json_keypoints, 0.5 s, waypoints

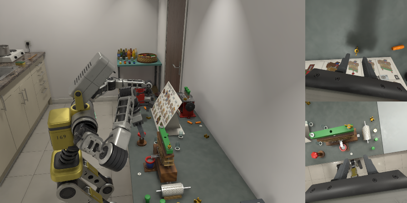R 303 -271 332, 28 -4 -96, -13 -99 0, 44. L 549 374 96, -1 1 -100, 44 90 0, 38. Base. Camera 54 -1115 911, 30 85 -43, 94 -33 2
{"right": {"points": [268.9, -266.2, 447.1, 306.8, -239.6, 331.9, 298.5, -302.8, 332.2]}, "left": {"points": [549.2, 373.5, 216.1, 561.2, 400.1, 96.2, 535.9, 348.4, 96.0]}, "base": [0.0, 0.0, 0.000]}

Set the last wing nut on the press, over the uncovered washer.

{"right": {"points": [259.9, -270.1, 450.1, 295.4, -238.7, 335.4, 295.4, -302.4, 335.6]}, "left": {"points": [553.8, 376.1, 164.8, 564.6, 403.0, 44.9, 543.8, 349.3, 44.8]}, "base": [0.1, 0.1, 0.000]}
